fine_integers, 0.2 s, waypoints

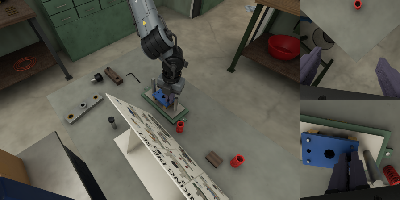R 210 -374 71, 0 0 -100, 41 91 0, 8. L 452 -8 308, 9 -13 -99, -97 20 -11, 94. Base. Camera 643 -398 627, -60 -9 -79, -8 100 -5
21002,-37434,7136,6570,30690,24,758,45247,-850,30795,19619,-24178,2479,9400,0,0,0

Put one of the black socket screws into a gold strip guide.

20915,-37474,7212,15620,27219,6,1257,45219,-895,30781,19620,-24177,2481,9400,44,-56,1
